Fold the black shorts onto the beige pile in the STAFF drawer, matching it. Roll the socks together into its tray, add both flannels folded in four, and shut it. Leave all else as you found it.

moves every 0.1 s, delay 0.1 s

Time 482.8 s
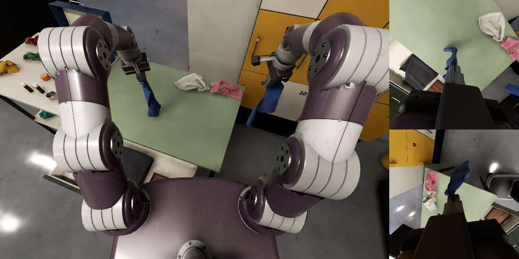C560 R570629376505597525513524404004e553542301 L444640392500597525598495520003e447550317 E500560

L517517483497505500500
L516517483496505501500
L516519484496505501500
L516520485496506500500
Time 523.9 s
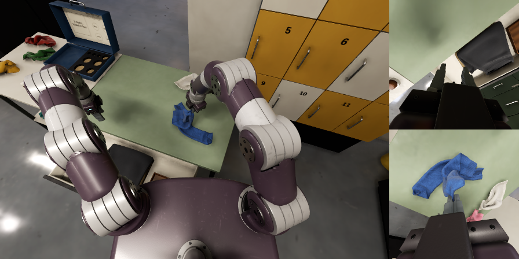C560 R498682382489597521442477578004e521575326 L383682373501600500532500405040e412580326 E500560

R518514489497486495500
R518514489496486495500
R518514490496485495500
R518514490497486495500
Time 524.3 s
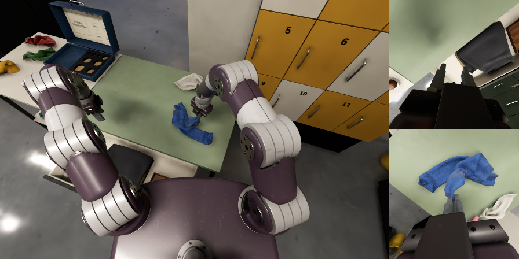C560 R505689377492599513425486564004e524578328 L383682373501600500532500405040e412580326 E500560

R517514491498488496500
R518514491498490497500
R518514491498491498500
R518515491498491499500
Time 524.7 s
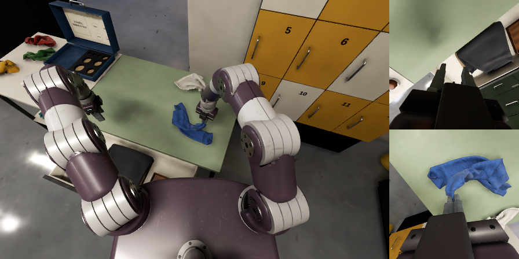C560 R512696374496600508413493549004e526582330 L383682373501600500532500405040e412580326 E500560

R518515492498491499500
R517515492498491498500
R518515491498491498500
R518514492498491498500
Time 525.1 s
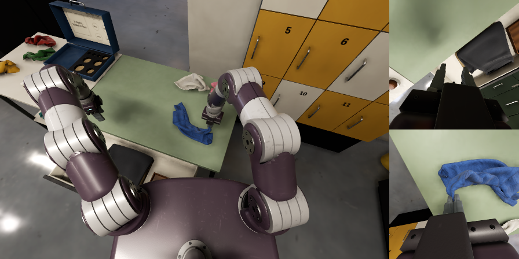C560 R520703370498600504407496537004e530586332 L383682373501600500532500405040e411580326 E500560

R518515491498491498500
R516513492498492498500
R510508495499495499500
hold
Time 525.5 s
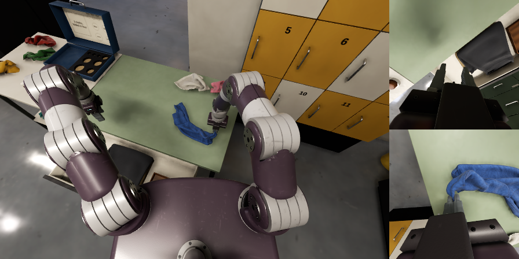C560 R527710367500600500403500524004e533591333 L383682373501600500532500405040e411580326 E500560

hold
hold
hold
R501499499
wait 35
R492487505503499501500
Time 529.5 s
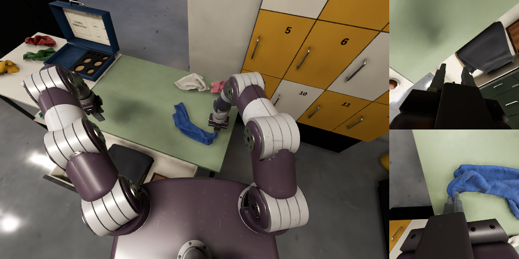C560 R528710366500600500403500523004e533591334 L383682373501600500532500405040e411580326 E500560

R482474510505498502500
R478469511506498503500
R478470512506498503500
R478470513506498503500
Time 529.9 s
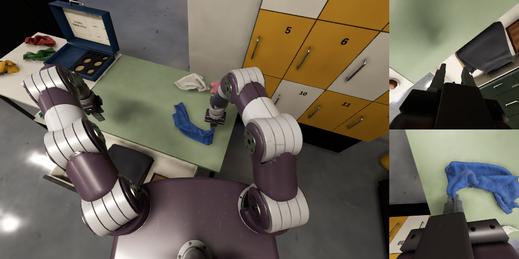C560 R521701370498600507402496521004e530584331 L383682373501600500532500405040e411580326 E500560

R479470513506499503500
R479471512506499503500
R478471512506498503500
R478470512506498503500
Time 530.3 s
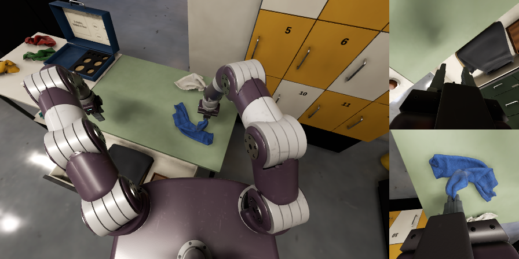C560 R511688376494598516402491518004e527576327 L383682373501600500532500405040e411580326 E500560

R479469512506498503500
R479470512506498503500
R479470513507499503500
R481469516508498503500
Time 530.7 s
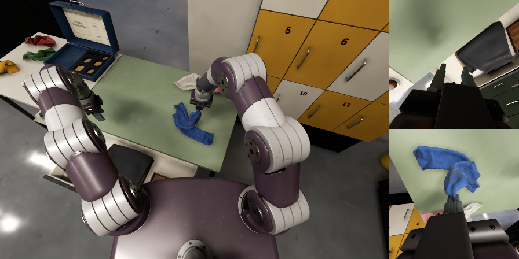C560 R501675382489596525402485514004e524569323 L383682373501600500532500405040e412580326 E500560

R484469519508498503500
R486469520509498503500
R486468520509497503500
R485468520509497503500
